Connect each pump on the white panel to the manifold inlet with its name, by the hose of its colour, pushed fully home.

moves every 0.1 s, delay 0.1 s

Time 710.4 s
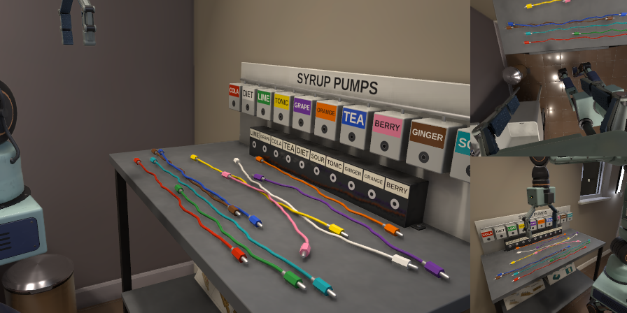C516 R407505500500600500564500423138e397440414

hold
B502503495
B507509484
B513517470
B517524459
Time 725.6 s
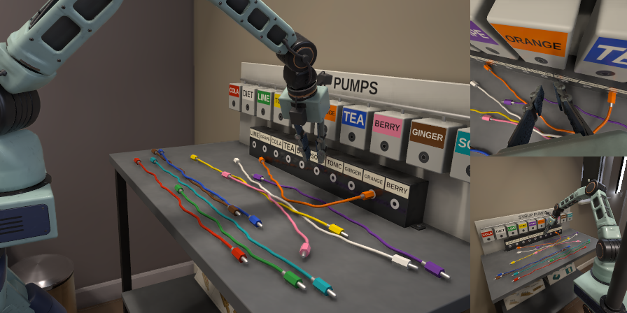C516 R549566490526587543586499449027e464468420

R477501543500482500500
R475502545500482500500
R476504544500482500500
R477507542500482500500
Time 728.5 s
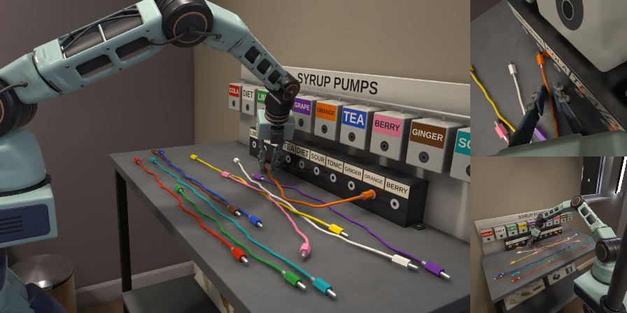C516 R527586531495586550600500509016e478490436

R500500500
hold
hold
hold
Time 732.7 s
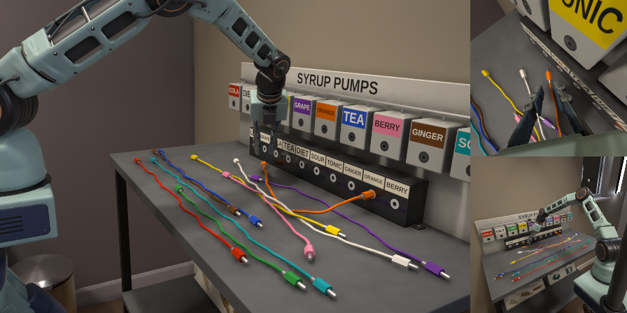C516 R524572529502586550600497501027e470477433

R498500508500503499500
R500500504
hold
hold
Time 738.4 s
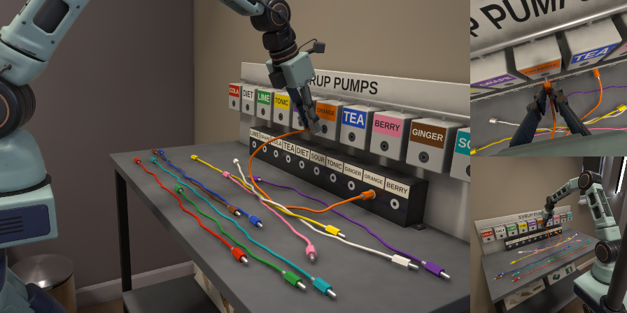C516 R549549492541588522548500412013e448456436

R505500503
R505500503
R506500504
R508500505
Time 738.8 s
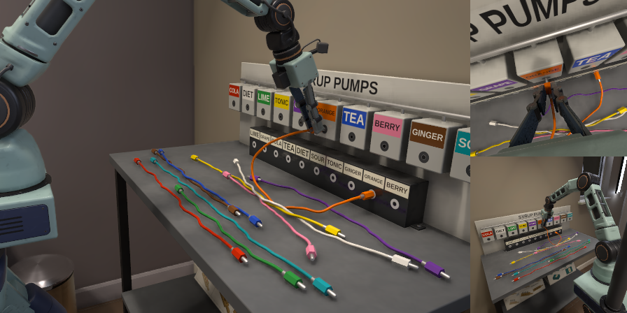C516 R551549493541589522547500412013e450458437

R509500506
R512499507
R512499508
R515499509
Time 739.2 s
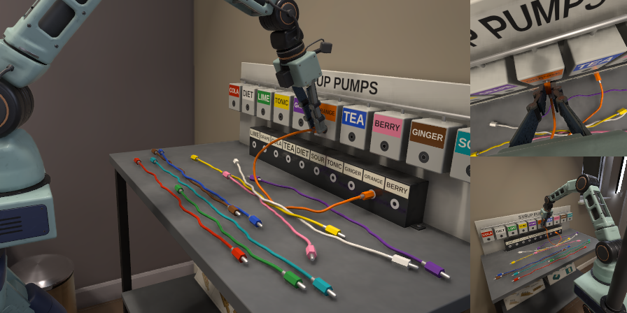C516 R552548494539589521547500412013e452460438

R517499511
R519499512
hold
R516500510
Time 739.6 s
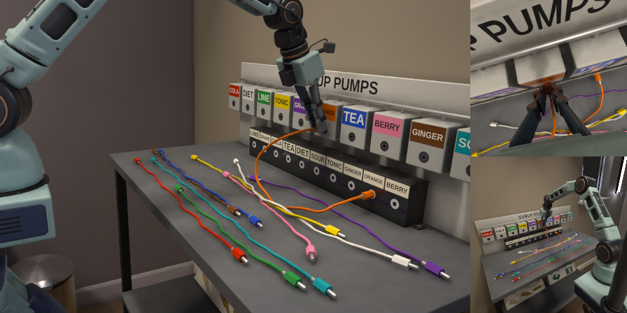C516 R553548494538590520547500412013e455462440

R512500508
R507501505
R506501504
R505500504
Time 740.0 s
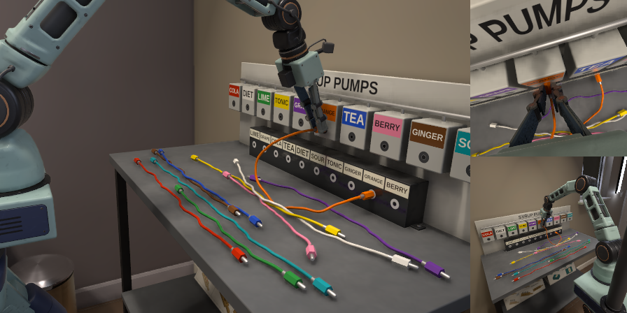C516 R553549494540589521547500412013e454461439

R505500504
hold
hold
R502500502501500498513
R499499500
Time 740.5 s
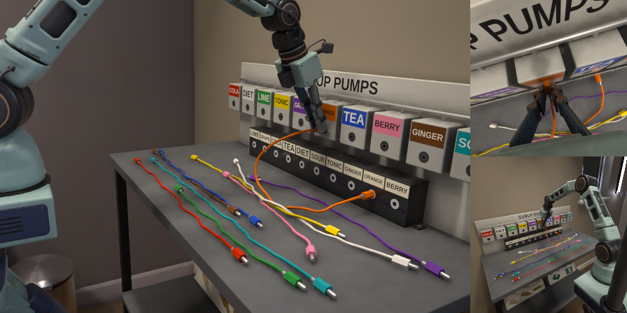C516 R553549494540589522547500412014e453460439

R494496497
R491491495
R488485493
R485481491
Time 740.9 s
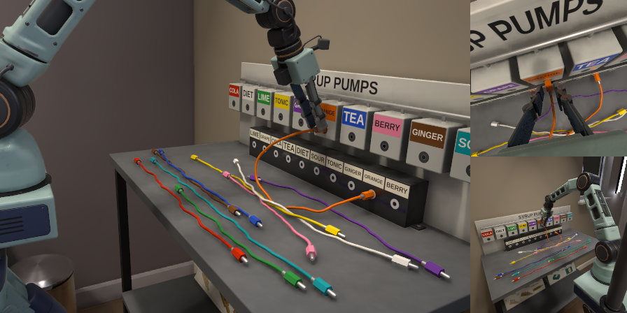C516 R551546493542588522547500412027e450458438

R484480490
R484482491
R488487494
R492491496
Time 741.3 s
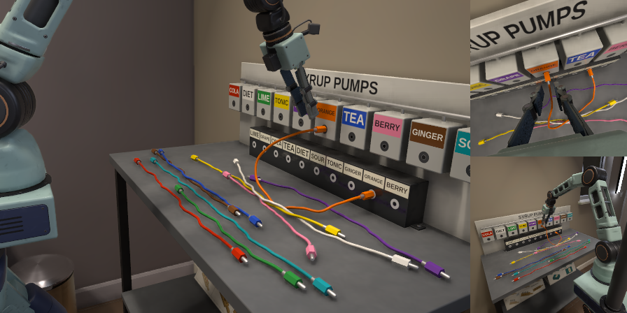C516 R544538490542588522547500412027e442452434

R496496498
R499499499
hold
hold
hold
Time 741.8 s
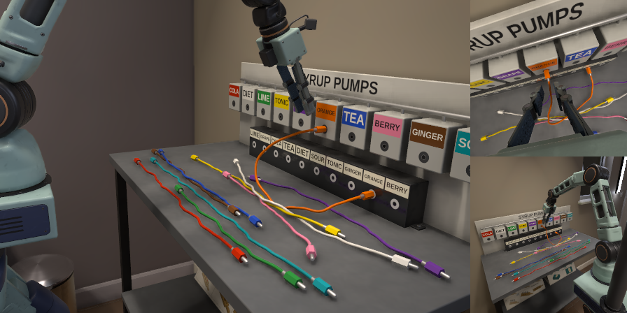C516 R543536489542588522547500412027e439451433

B500505501
B502513501
B503522502
B503525502
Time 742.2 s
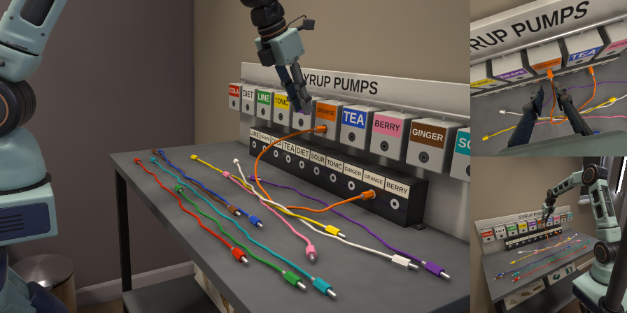C516 R541536492542588523548500412027e439451436

B503524502
B502518501
B501509501
hold
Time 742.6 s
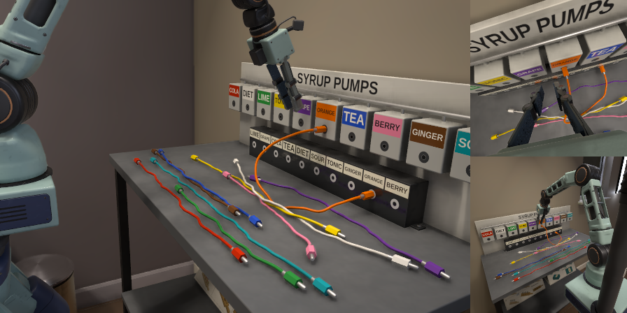C516 R537536502542588522548500412027e435451445

hold
hold
hold
hold
R497502504500497500500
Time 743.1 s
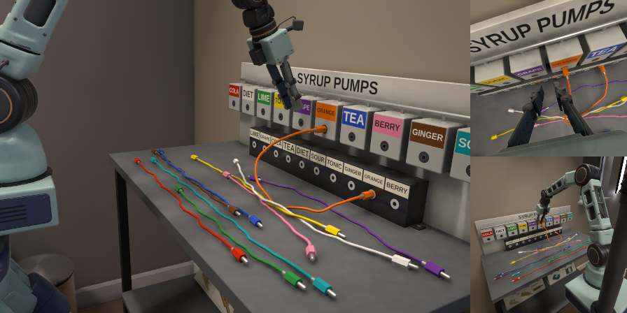C516 R537536502542588523548500412027e435451446

R492504509500494500500
R487505514500490500500
R483505519500487500500
R481505523501484500500
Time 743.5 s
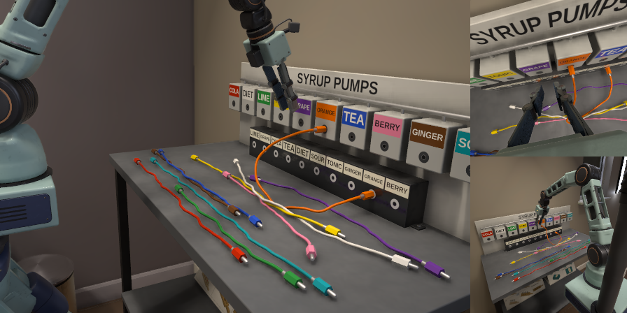C516 R534538506539588526556500417027e434450445

R479504526501483500500
R478503527500482500500
R477501528500482500500
R478502527501482500500
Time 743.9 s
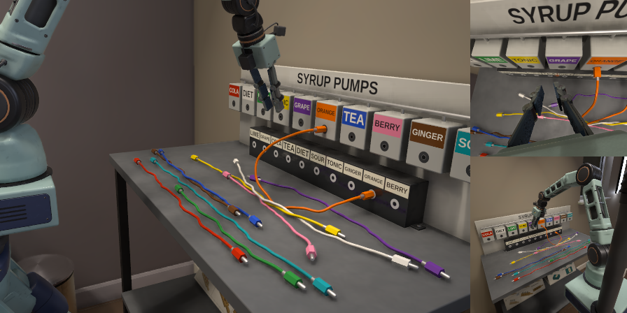C516 R525539517532588535575500434027e435451444

R479503526501482500500
R479507526501482500500
R479511526501482500500
R482518523501482500500
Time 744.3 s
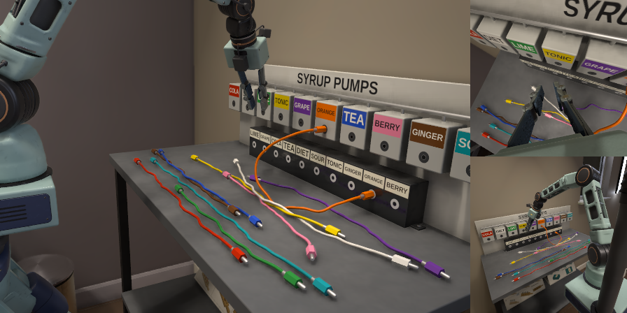C516 R516541529522587544590500456027e438452444

R485524520501481500500
R488530516501482500500
R490532513500482500500
R492533511500482500500
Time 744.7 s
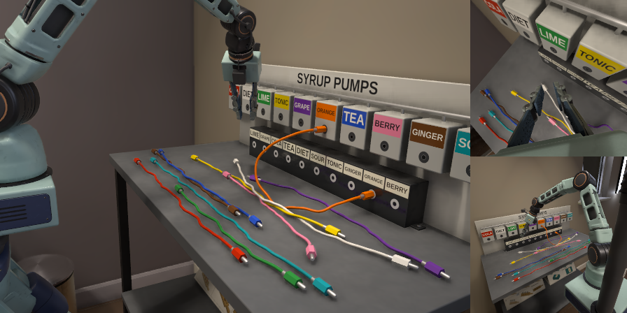C516 R509551538509587549599500483027e448459444

R494534509501483500500
R496532506501484500500
R498527504501487500500
R498521503500491500500
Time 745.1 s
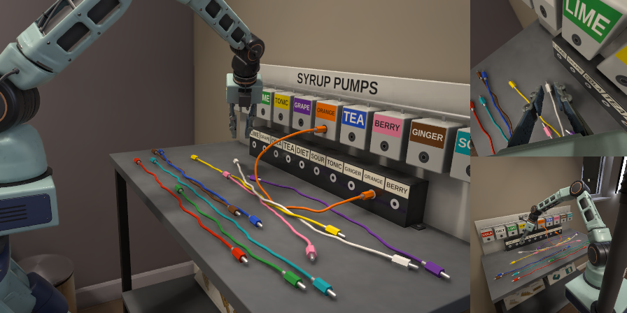C516 R507565542496587550600500509027e459470445

R499514502500495500500
R499508501
R500504500
hold
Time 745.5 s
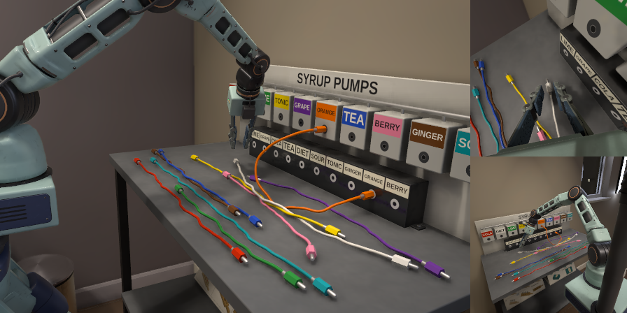C516 R506572543491587549598500519027e464475445

hold
R500500500
hold
R500501500
R499507502499500501500
R497514505
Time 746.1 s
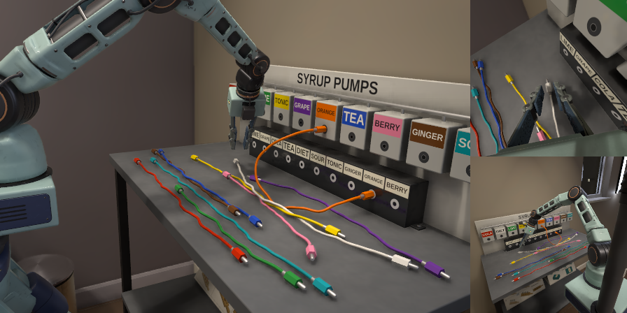C516 R506573543491587549598500518027e464475445

R497520505499500501500
R498523502499500501500
R499520501
R499515501
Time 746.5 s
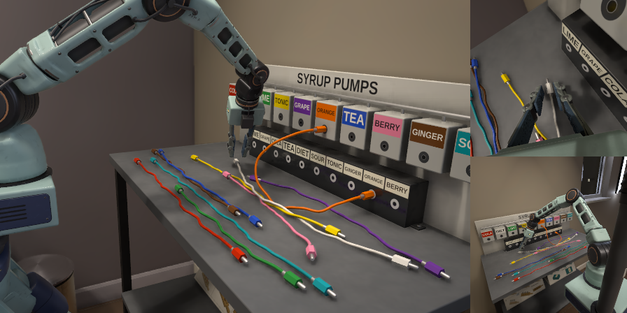C516 R505581544489587548598502518027e467480448

R500509500500500500500
R500507500
hold
R500501500
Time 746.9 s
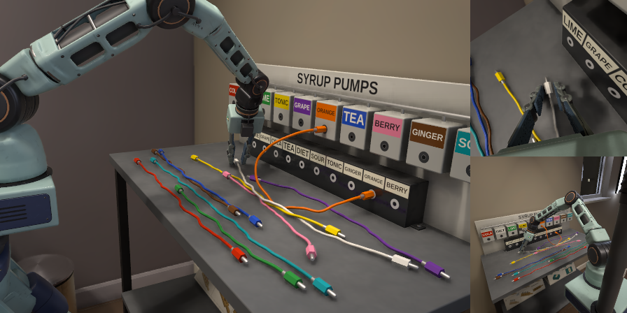C516 R505585545489587548598502518027e468482449

hold
R500501500500500500473
hold
hold
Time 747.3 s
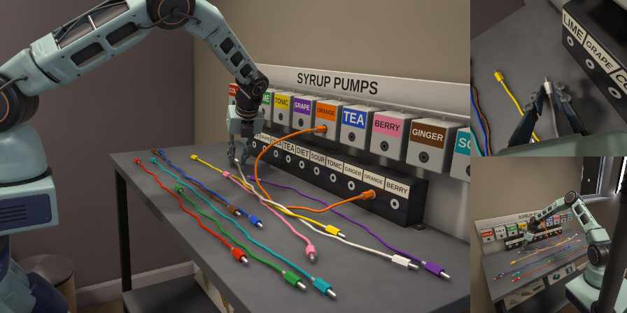C516 R505586545489587548598502518020e468482449

hold
hold
hold
hold
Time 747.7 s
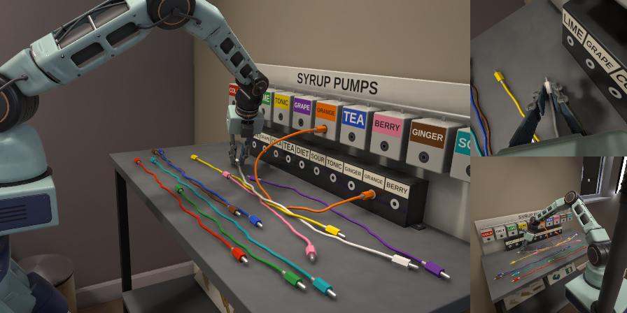C516 R505586545489587548598502518016e468482449

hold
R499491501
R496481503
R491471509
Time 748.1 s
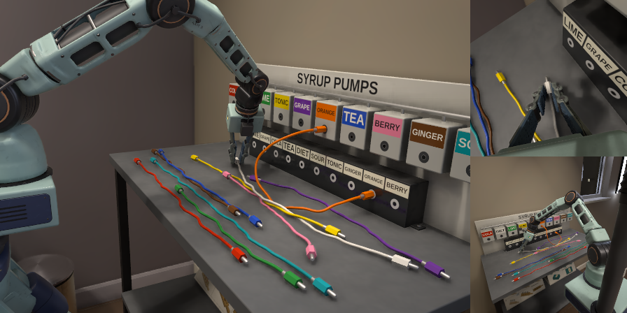C516 R505583545489587548598502518015e468482449

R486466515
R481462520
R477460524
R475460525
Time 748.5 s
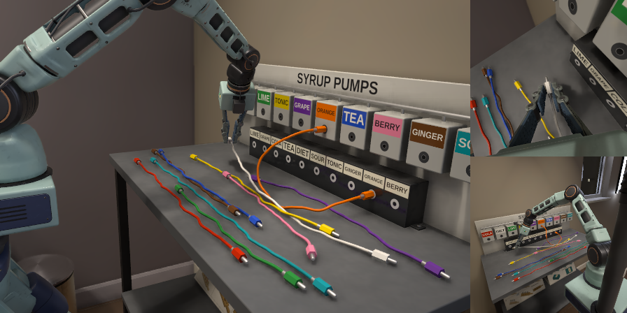C516 R498568552489587548598502518017e462474451

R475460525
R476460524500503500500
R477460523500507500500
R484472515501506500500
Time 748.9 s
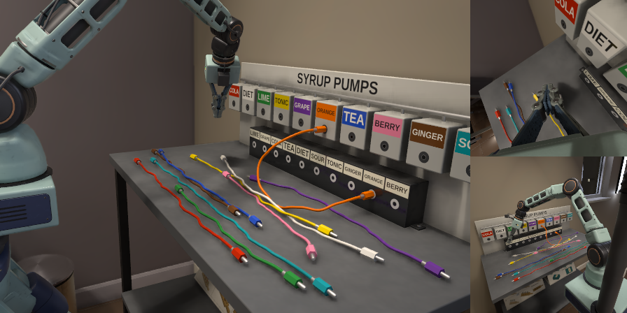C516 R487550563491587548599502515000e453466457

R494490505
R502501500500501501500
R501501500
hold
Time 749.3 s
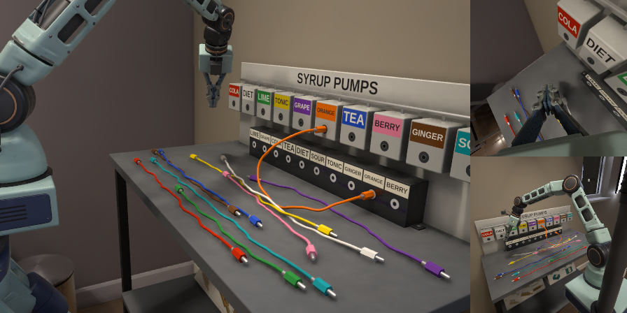C516 R485546565493587548599502511000e448462458

hold
R501501499500500500527
R503504495
R506508489500499500500
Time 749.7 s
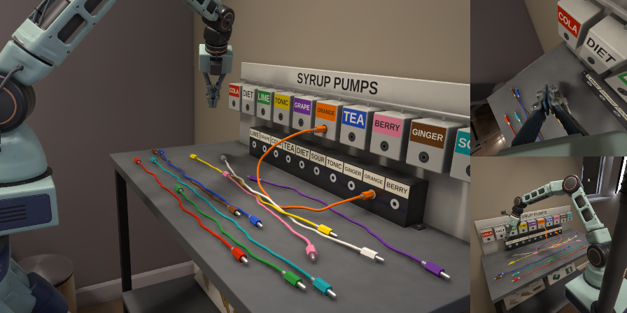C516 R485546565493587548599502511004e448462458

R510514481500498500500
R514519475501497499500
R517523469501497499500
R519526465500496499500
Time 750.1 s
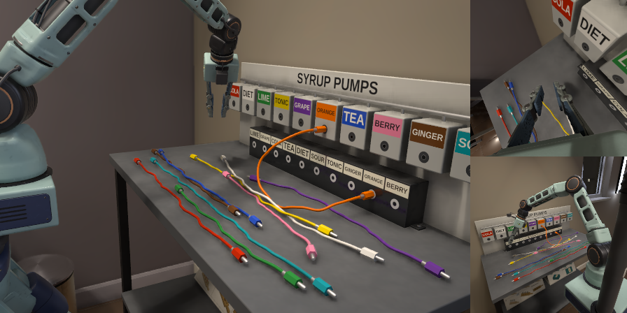C516 R489552556492587549599501514027e450463453

R520527464500496500500
R519527466501497500500
R515526472501497499500
R510525480500497499500
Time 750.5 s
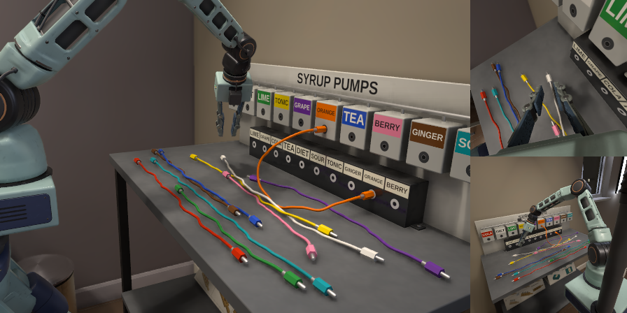C516 R498564541490586549598500519027e457466444

R506519490
R502514496
R500508499
R500504500
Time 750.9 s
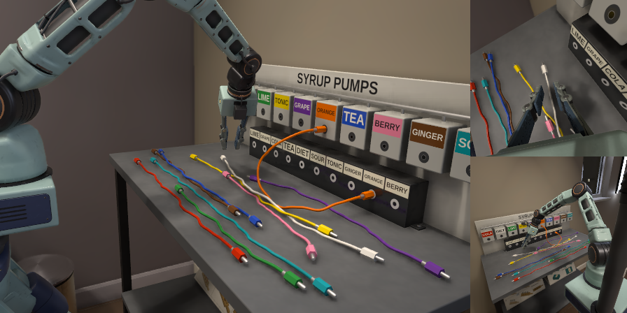C516 R500572537489586549598500521027e461470441

hold
hold
hold
R498499507500499500500
R497498516
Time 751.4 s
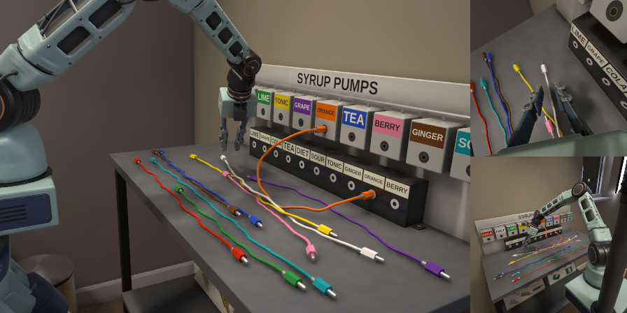C516 R500572537490587549598500521027e461471441

R495499525501498500500
R495500528501498500500
R496501524501498500500
R497501516
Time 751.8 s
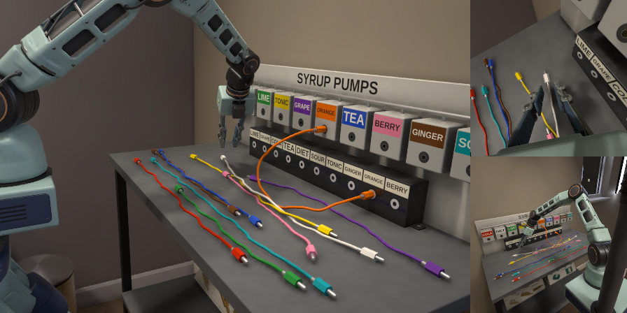C516 R498572546488586549597500524027e462473447

R498501508
hold
R500500501
hold
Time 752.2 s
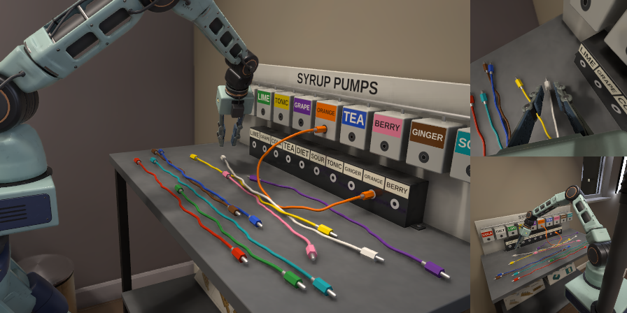C516 R497572551488586550597500525027e463475450

hold
R497506504499499501500
R495513508498499502500
R495521508498499502500
R496524506498500501500
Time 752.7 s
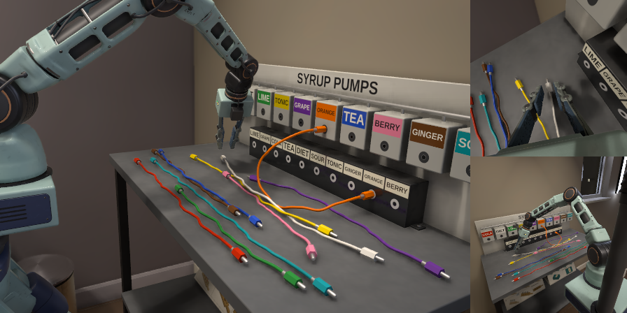C516 R496576553485586548597502526027e464477452

R498521503
R499516502
R501511499500500500500
R500507499
